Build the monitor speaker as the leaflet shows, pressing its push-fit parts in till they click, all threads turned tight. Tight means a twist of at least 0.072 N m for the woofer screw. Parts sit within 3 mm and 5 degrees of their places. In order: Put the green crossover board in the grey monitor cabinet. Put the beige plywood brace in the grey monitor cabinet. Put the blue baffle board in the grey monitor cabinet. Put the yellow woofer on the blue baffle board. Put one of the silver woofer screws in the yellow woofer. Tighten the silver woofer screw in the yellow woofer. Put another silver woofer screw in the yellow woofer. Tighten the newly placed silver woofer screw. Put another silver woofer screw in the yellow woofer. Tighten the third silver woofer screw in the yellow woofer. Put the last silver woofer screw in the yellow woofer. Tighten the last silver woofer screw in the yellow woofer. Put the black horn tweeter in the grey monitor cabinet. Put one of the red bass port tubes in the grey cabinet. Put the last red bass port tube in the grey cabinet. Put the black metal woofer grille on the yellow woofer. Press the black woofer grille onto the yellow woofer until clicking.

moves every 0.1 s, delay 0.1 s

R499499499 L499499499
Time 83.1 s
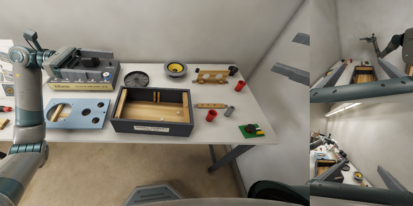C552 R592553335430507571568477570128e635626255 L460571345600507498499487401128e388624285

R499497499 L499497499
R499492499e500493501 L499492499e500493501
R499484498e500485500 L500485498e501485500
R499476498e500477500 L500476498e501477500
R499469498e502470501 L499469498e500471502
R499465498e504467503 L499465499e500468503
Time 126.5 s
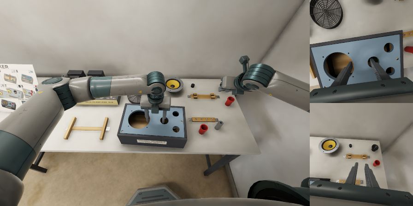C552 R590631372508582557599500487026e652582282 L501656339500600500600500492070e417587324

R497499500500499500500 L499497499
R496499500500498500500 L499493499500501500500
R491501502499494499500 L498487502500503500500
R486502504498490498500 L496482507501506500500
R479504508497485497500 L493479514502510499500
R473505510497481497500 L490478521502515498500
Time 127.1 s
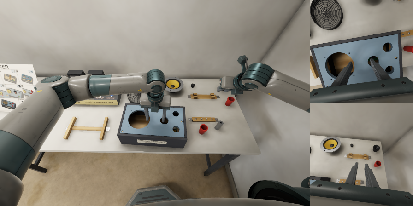C552 R588631373505582556600499492026e651582283 L500653340500600500599500490070e417585325

R470506511496478496500 L488481526502520497500
R468506511496477496500 L487483530503523497500
R468506512496476496500 L487485533503524496500
R468506512496476497500 L486486533504525496500
R468507512496476497500 L486487534504525496500
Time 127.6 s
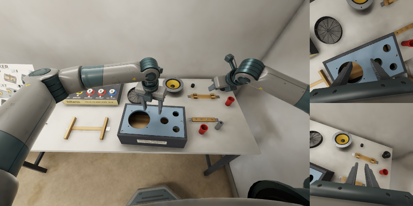C552 R577634377494585552598494520026e647586289 L496646350504600503594498465070e412578325

R468506511496476497500 L486487533504525497500
R468507511496476496500 L487488531503524497500
R468506510496477496500 L489488528503521497500
R471506510497479497500 L491491522503517497500
R475505508497481497500 L493493515502512498500
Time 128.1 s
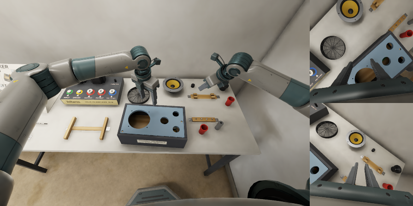C552 R565637382483589543586492551026e640588298 L492641363510599505577496436070e408574325

R480503506498485498500 L495496507
R486502504498489498500
hold
hold
hold
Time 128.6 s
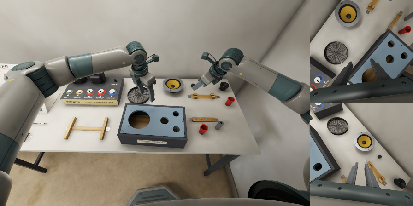C552 R558639385478591536574491567026e635589304 L490640367512599505570495429070e406572325

hold
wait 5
B503501497
B512502489
B524504477
B535505467
